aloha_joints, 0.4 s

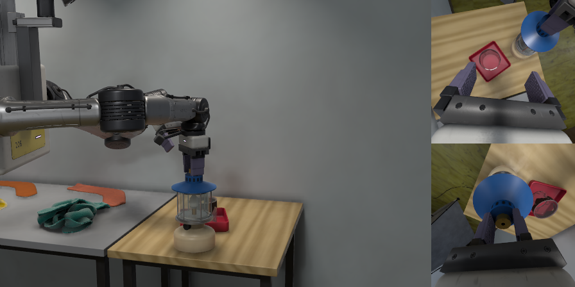R joints 93 3 -97 77 95 -84 40, 538 78 232, 0 0 -100, -54 84 0, 36. L joints 35 57 -25 130 -114 80 17, 473 261 274, 52 -37 -77, -58 -82 0, 94. Torso joints 340. Base. Camera 718 -1336 562, -8 98 -18, 100 8 -1
[0.617, 0.998, -0.429, 2.274, -1.990, 1.393, 0.293, 1.00, 1.630, 0.056, -1.694, 1.342, 1.658, -1.466, 0.705, 0.38, 0.340, 0.000, 0.000, 0.000]

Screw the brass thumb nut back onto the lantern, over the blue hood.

[0.624, 0.997, -0.428, 2.275, -1.985, 1.399, 0.295, 1.00, 1.625, 0.055, -1.676, 1.340, 1.650, -1.485, -0.167, 0.38, 0.337, 0.000, 0.000, 0.000]
